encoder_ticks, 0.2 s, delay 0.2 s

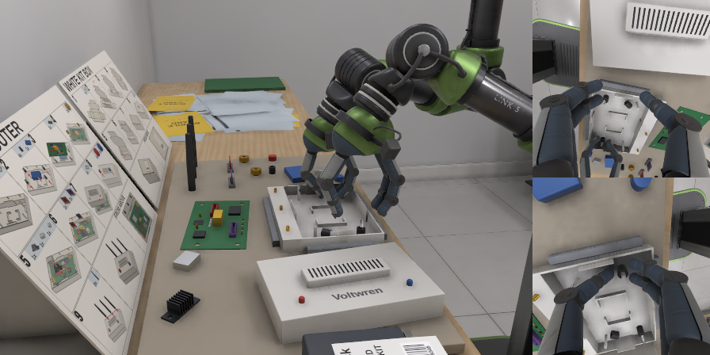R joints -26 -8 116 -17 -78 -149, 418 -84 39, -11 1 -99, -99 10 11, 20, tips 0 -19 145, 12 18 147, -12 18 147. L joints -18 -10 128 -16 -82 -158, 430 138 109, 0 0 -100, 99 12 0, 51, tips 0 35 145, 12 -34 147, -12 -33 147. Torso joints 595. Base. Camera 643 804 435, -10 -92 -38, -99 11 -1
1753,1958,3363,1852,1156,349,20,0,-19,145,12,18,147,-12,18,147,1843,1940,3508,1869,1116,248,51,0,35,145,12,-34,147,-12,-33,147,595,0,0,2048

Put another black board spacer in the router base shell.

1762,1962,3396,1847,1120,338,23,0,-22,146,12,17,147,-12,18,147,1801,1953,3490,1844,1109,286,51,0,35,146,12,-34,147,-12,-34,147,595,0,0,2048
